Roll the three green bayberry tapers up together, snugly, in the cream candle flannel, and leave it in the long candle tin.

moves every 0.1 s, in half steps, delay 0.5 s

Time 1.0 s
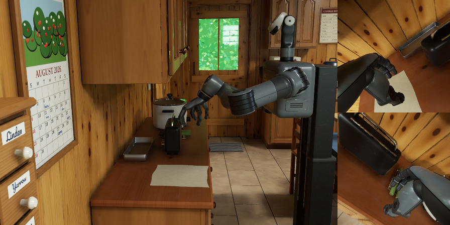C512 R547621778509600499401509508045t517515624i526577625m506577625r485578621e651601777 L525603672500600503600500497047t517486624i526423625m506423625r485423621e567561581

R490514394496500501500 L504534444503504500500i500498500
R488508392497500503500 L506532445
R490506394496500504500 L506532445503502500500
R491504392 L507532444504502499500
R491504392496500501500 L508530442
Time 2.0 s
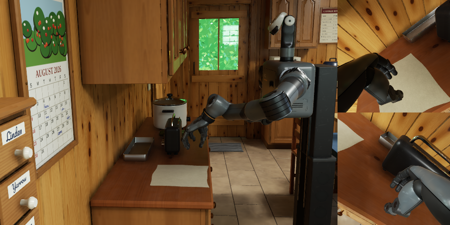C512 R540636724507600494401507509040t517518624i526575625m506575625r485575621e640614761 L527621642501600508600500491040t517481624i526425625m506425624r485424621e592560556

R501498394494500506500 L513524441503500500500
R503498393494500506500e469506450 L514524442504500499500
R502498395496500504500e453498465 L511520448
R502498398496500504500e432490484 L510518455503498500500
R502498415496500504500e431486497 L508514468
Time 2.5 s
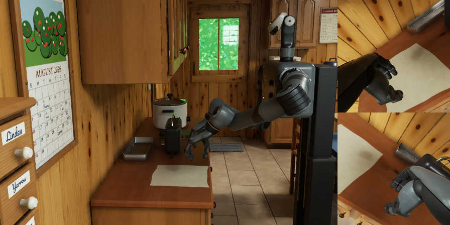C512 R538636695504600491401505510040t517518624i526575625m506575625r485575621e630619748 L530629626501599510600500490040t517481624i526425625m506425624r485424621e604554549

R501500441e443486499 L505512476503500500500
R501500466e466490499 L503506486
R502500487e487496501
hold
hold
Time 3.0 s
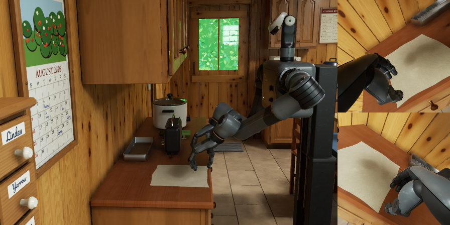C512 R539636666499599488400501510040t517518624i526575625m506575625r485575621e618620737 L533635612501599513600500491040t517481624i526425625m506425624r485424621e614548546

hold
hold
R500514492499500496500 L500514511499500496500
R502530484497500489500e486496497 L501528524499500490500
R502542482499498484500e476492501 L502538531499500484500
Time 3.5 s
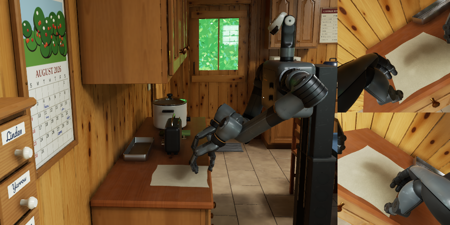C512 R539636660499599487400500510040t517518624i526575625m506575625r485575621e610618737 L534636610501599514600500491040t517481624i526425625m506425624r485424621e616546546

R499544482499498484500e479494495 L502542534498500483500
R500538486499500487500 L502538528498500486500
R502528490497500491500 L504530518497500491500
R502522496499500496500 L503524509
R501518499 L501520504500500500500
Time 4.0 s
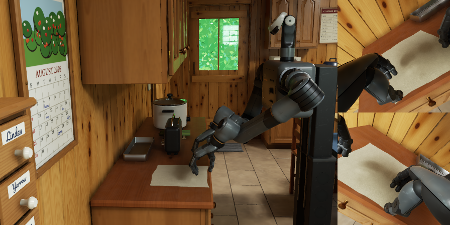C512 R539640658504599486401505509040t517518624i526575625m506575625r485575621e609618736 L534640613506599514599495491040t517481624i526425625m506425624r485424621e613549546

R500518500 L501520501
R500518500 L500518503
R501514501m500501500r500501500 L500512500
Rm500502501 Lm500499501
Rm500502501
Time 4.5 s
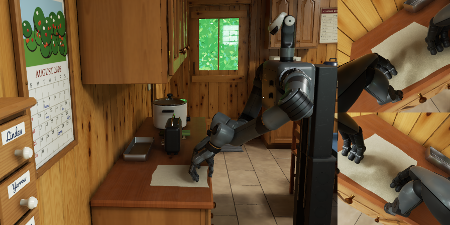C512 R540649655513598485401514509040t517518624i526575625m506575625r485575621e607617735 L535648619515598512599486491040t517481624i526425625m506425624r485424621e606558549

Rm500503501r500502501
R504512502 Lm500498502
R511510500m500503502 L511508497r500498501
R520510500m500503502r500502501 L523510498
R530512499 L534510495m500498502
R534512498 L541512494502498496500
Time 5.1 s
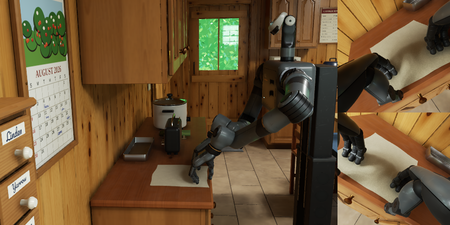C512 R539650655511598485401512509040t517518624i526575625m506574624r485574620e607617735 L535650619514598512599487491039t517481624i526425625m506426624r485426621e606560549

R535512497 L541512494
R531512498 L538512494
R520512498m500500501 L526512495r500501499
R510512499r500499500
Lm500500501
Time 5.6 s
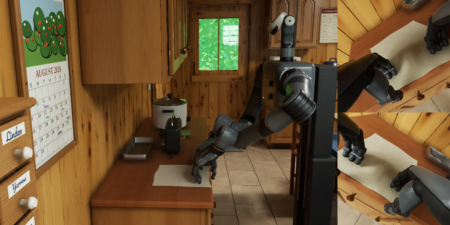C512 R542650655511598485401512509041t517518624i526575625m506576624r485576621e609618736 L538650619513598512599488490040t517481624i526425625m506425624r485424621e608559549

Rm500499501
R504510502t500504500i500497500m500497501r500497500 L506510497t500503500i500497500m500497501r500497500
R503498506t500506500i500495500m500495500r500495500 L507498496t500504500i500496500m500496501r500496500
R500484514502504496500t500505500m500495500r500495500e496498507 L512484492m500496501
R492476541503510497500t500508498i500495499m500497499r501493500e498496518 L520474475m500497500
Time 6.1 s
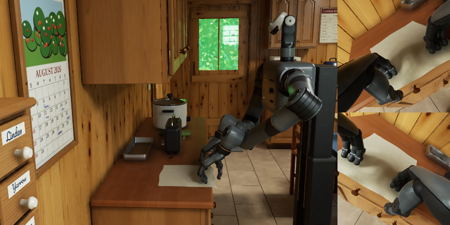C512 R548650654511598485401512509041t517518624i526575625m506576625r485576621e612619736 L544650618513598512599488491041t517482624i526425625m506424625r485425621e612558547

R484476570506514497500t501516496i499491498m500495499r501493500 L532472461500500500500m500500499
R481478590507518496500t500499500i500501500m500499500r500500499 L534484457501500507500
R481478599509520497500r500503500 L528496462501500516500
R481480601509520497500i500505501 L518504475502500523500m500501500
R481480601510522499500e512492541 L510506485502500528500
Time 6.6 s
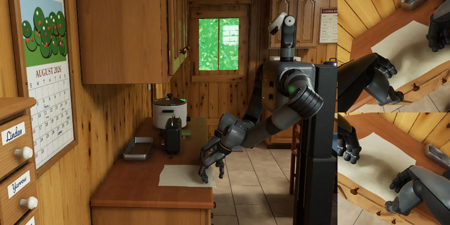C512 R548648656512598486402514511031t517523624i526570625m506571625r485571621e612619737 L546648617514598513599487491048t517485624i526422625m506420626r485421621e613556547

R483482601510522499500e512490541 L507508490505500531500
R488484606509520497500e517490541 L507508493503500533500e520514498
R493488606504522496500e526492539 L509510495503500533500e516518499
R499488606502526496500e533492535 L506510494503500533500
R502490606499530496500e537492531 L504512493505500531500
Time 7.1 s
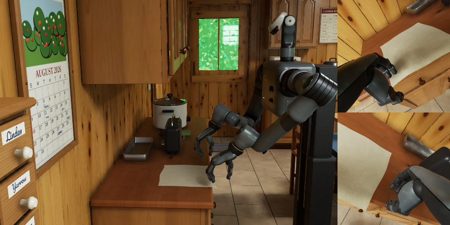C512 R544642679512599489405515527029t517525623i526570625m506569624r485570621e615618746 L552645608504599513600497491048t517485624i526421625m506420625r485421621e624545545

R505494606496532496500 L504512493505500531500
R507496606496532496500 L504512493503500533500
R509496608496530496500 L504512493503500533500
R512498608496530496500 L506514494502500531500
R512498608497530497500e536490521 L503516494502500531500
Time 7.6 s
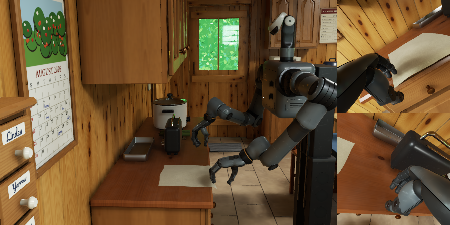C512 R541638710513599491415516549030t517523624i526570625m506570624r485570621e621615757 L553648605472595516595529492048t517485624i526421625m506421625r485421621e629549544

R513498606497530497500e531490518 L503516494503500533500
R513496606496530496500e527490513 L503516494503502533500
R513498606496530496500 L503514494502502528500
R513498609496530496500 L502514493502500526500
R513498609496530496500 L502510496502498520500
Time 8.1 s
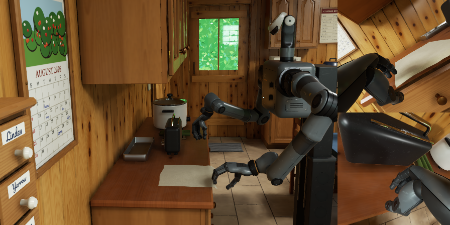C512 R543637736514598482431522569030t517523624i526570625m506570624r485570621e633614762 L554650603448584518584553493048t517485624i526421625m506421625r485421621e633559545

R512498608496530496500 L501506499501500513500
R503498605496530496500 L501504499500500506500
R492498604496532496500e470490520
R475500596496532496500 L499500499
R460502583497530497500
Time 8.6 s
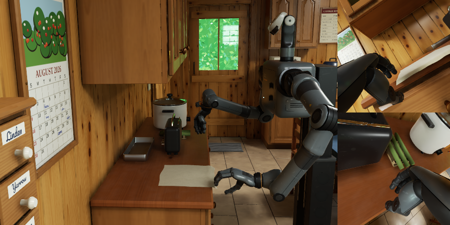C512 R547636767511596473456528585030t517523624i526570625m506570624r485570621e640611766 L554654602426564521565576494048t517485624i526421625m506421625r485421621e634572548

R443502568497524497500
R432502554496518498500
R423502541497516500500
R417504529499514501500
R415504523499514501500
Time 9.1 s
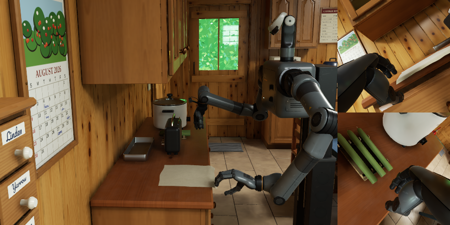C512 R545636794506594466483535592030t517523624i526570625m506570624r485570621e634609769 L554654602424561521561579494048t517485624i526421625m506421625r485421621e635575549

R417502521497514500500
R432502515499510501500
R450502509500506503500
R473500504501504501500
hold
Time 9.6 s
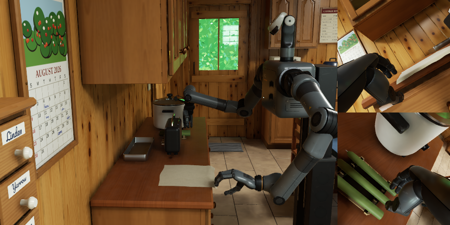C512 R526637806501592461499539592030t517523624i526570625m506570624r485570621e612604772 L554654601424561521562579494048t517485624i526421625m506421625r485421621e635574549

hold
hold
R491514508
R480526516
R478530518
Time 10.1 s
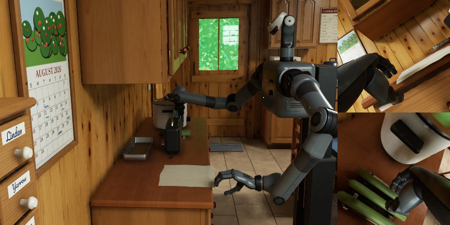C512 R512637808498591459505541591030t517523624i526570625m506570624r485570621e596596771 L554655601424561521562579494048t517485624i526421625m506421625r485421621e635574549

R484532512
R491532505
R497528497t500503500i500497500m500497500r500496500
R500518494t500506500i500495500m500495500r501494500
hold
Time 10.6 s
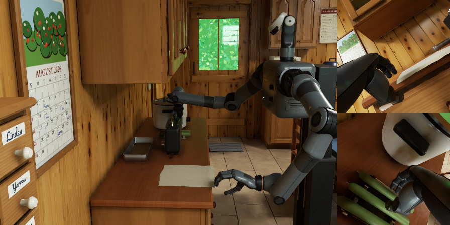C512 R510640810498591459505541591030t517523624i526570625m506570624r485570621e593595770 L554655601424561521562579494048t517485624i526421625m506421625r485421621e635575549

R499502499t500505500i500495500m500495500r501494500
Rt500498500i500495500m500495500r501494500
Rt500498500i500495500m500495500r500497500
Rt500505499i500499500m500500499r500498499
Rt501514497i500498499m500501499r500497499
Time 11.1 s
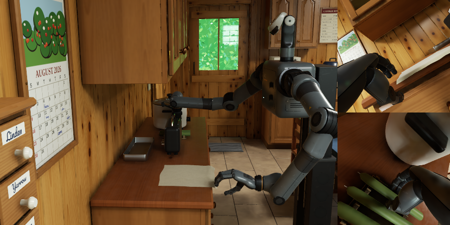C512 R508648811498591460505540591023t517527624i525567625m506566624r486566621e591594769 L554655601424561521562579494048t517485624i526421625m506421625r485421621e635574549

R501496499t501519495i500495498m500500499
R503478497t501517495i499493497m500497499
R507458496i499491497m500495499r500496499e512498513
R521448491500496500500i499490497
R541450485500492500500r500495498
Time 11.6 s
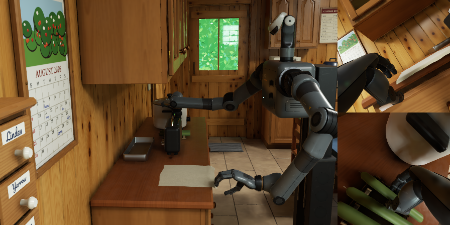C512 R508648811498591460505540591020t517525624i525562625m506562625r486561621e590594769 L554655601424561521562579494048t517485624i526421625m506421625r485421621e635575549

R570464480503484500500
R593482475503478500500
R607494473503476500500
R608494471504474499500
R607496464504472499500
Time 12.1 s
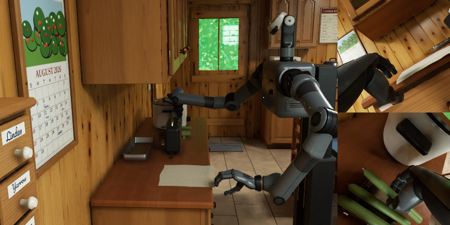C512 R511639809498592460503540592017t518530623i525564625m506563625r486561622e594595771 L554655601424561521562579494048t517485624i526421625m506421625r485421621e635574549

R597496454504472499500e610518494
R574498435504468502500e595512490
R550500416506464503500e577510485
R521502400506466506500e550508483
R500502390506466506500
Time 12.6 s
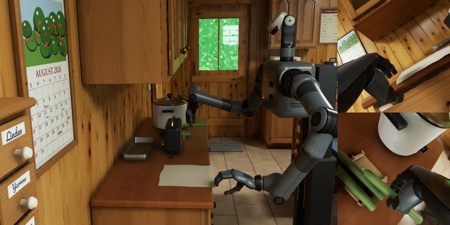C512 R536635803505593464484536592017t518530623i525563625m506563625r486561621e619605773 L554654602424561521562579494048t517485624i526421625m506421625r485421621e635574549

R490504388504466504500
R489504387504466504500
R489502387506468506500
R488502389504468507500
R488502389504468507500e484502498
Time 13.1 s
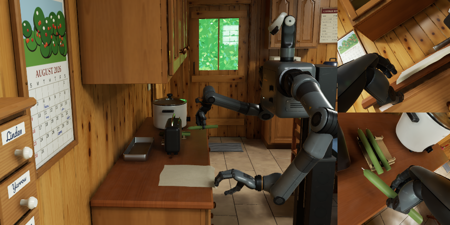C512 R551635783511596473457529585017t518530623i525563625m506563625r486561621e642609770 L554654602424561521562579494048t517485624i526421625m506421625r485421621e635575549

R487502388506468506500
R488504389506468506500t499515496m500496498r500497499
R488504389504468507500
R486502389504466507500
R481502391506466506500e447508485
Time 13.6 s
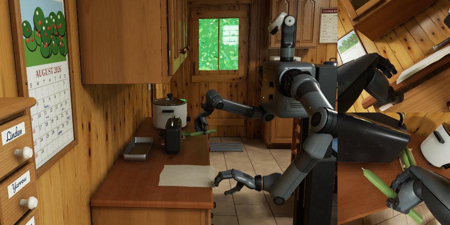C512 R548636756513597482434522571017t518530623i525563625m506563625r486561621e643611767 L554655601424561521562579494048t517485624i526421625m506421625r485421621e635575549

R479504391506468506500e438508479
R476504390504470507500e437510472
R471504395503476509500
R467504396503482509500
R464504396501486510500
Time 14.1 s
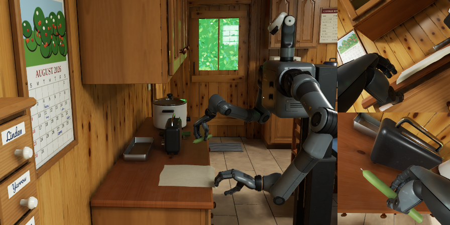C512 R543636723511599492412513546017t517529623i525563624m506562624r486561621e634613764 L554655601424561521562579494048t517485624i526421625m506421625r485421621e635575549

R461504396500488511500
R457504400500488511500e441496443
R454504403501488510500e441490443
R453504404501488510500e442488439
R451504403500490511500e435478446
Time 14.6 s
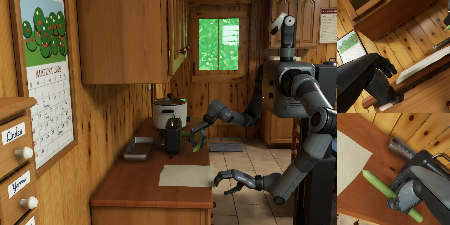C512 R535638695505600499404505526017t517529623i525563624m506562624r486561621e617615755 L554654601424561521562579494048t517485624i526421625m506421625r485421621e635575549

R453506401500490511500e419460458
R453508404501490510500e420454457
R454516408500492508500e443464441
R461524413497494506500e468474429
R475524430e485482437
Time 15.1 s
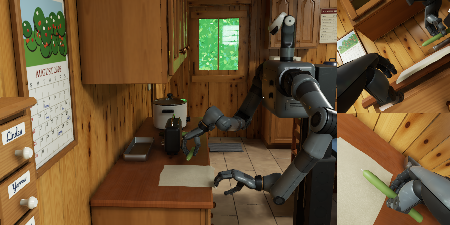C512 R523639668496600501401496515017t516529623i525563624m506562624r486561621e601614739 L554655601424561521562579494048t517485624i526421625m506421625r485421621e635575549

R486520453499498501500e491486453
R492514477t501516496i499492498m500497499e496494476
hold
hold
hold
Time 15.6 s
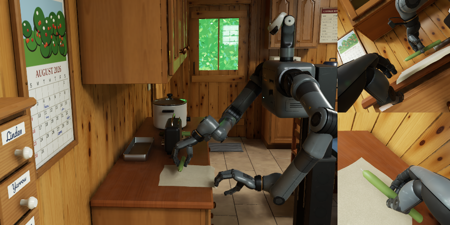C512 R511643643488599501401488507017t516529623i525563624m506562624r486561621e584605723 L554655601424561521562579494048t517485624i526421625m506421625r485421621e635574549

hold
hold
R500512500506502500500
R500524500508502500500
R499524499507500499500
